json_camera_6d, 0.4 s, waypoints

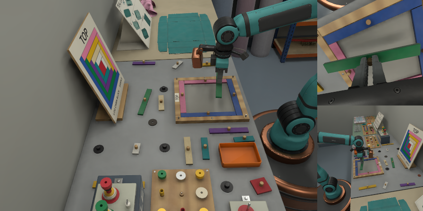R 262 -113 1108, 6 73 68, -18 67 -72, 10. Camera 767, -6 -74 -67
{"arm": {"position": [0.262, -0.113, 1.108], "rotation": [0.982, 0.079, -0.173, -0.181, 0.674, -0.716], "gripper": 0.010}}

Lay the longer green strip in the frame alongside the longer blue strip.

{"arm": {"position": [0.304, -0.073, 1.111], "rotation": [0.998, -0.030, -0.062, -0.026, 0.669, -0.742], "gripper": 0.000}}
